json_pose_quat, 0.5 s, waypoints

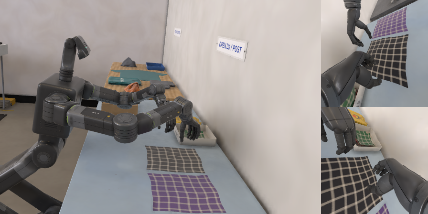R 655 -100 128, -5 5 -100, 71 71 0, 46, tips 15 16 124, 21 78 125, 4 77 125, -13 78 122, -28 80 109. L 556 45 118, -4 -4 -100, -60 80 -1, 46, tips 15 -16 124, 21 -77 125, 4 -78 126, -13 -78 122, -28 -79 109. Base. Camera 352 -1455 674, 11 95 -28, 99 -9 10
{"right": {"position": [0.655, -0.100, 0.128], "rotation": [0.030, -0.382, -0.924, -0.013], "gripper": 0.046, "thumb": [0.015, 0.016, 0.124], "index": [0.021, 0.078, 0.125], "middle": [0.004, 0.077, 0.125], "ring": [-0.013, 0.078, 0.122], "little": [-0.028, 0.080, 0.109]}, "left": {"position": [0.556, 0.045, 0.118], "rotation": [0.025, 0.314, -0.949, 0.012], "gripper": 0.046, "thumb": [0.015, -0.016, 0.124], "index": [0.021, -0.077, 0.125], "middle": [0.004, -0.078, 0.126], "ring": [-0.013, -0.078, 0.122], "little": [-0.028, -0.079, 0.109]}, "base": [0.000, 0.000, 0.000]}

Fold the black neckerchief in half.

{"right": {"position": [0.654, -0.095, 0.106], "rotation": [0.005, -0.117, -0.993, 0.000]}, "left": {"position": [0.493, -0.068, 0.052], "rotation": [0.004, 0.019, -1.000, 0.000], "middle": [0.004, -0.078, 0.125], "little": [-0.027, -0.079, 0.109]}}
